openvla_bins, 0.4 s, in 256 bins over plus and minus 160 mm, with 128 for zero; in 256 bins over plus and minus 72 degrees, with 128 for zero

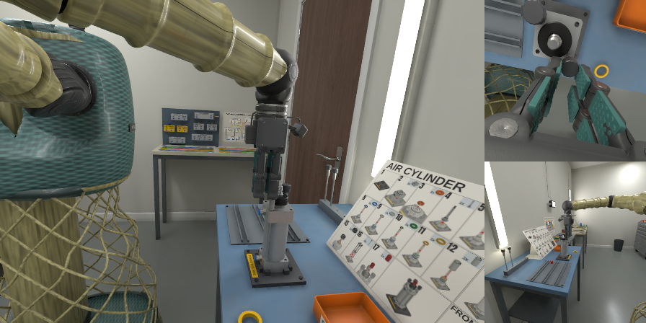R 49 55 475, -6 97 22, 6 22 -97, 20. Base. Camera 376, 6 -97 -22

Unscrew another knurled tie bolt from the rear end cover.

132 130 120 132 56 111 27 128 128 128
